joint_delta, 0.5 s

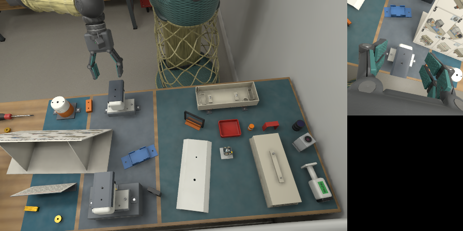R joints 139 92 60 133 79 87 51, 566 -469 1096, 49 -8 -87, -17 -98 0, 78. Torso joints 616. Camera 1135 -330 1741, -45 7 -89, 25 97 -5

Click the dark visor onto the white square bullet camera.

R512493511498519517501500
